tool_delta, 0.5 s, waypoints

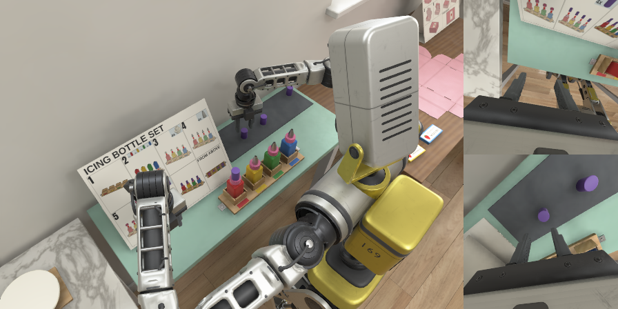R 47 856 792, 0 100 0, 94 0 35, 41. L -161 754 344, -1 100 0, 74 0 67, 57. Base. Camera 947, 0 79 61, 100 0 0

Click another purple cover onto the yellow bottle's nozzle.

R525513530500501500500 L500500500 B500500500
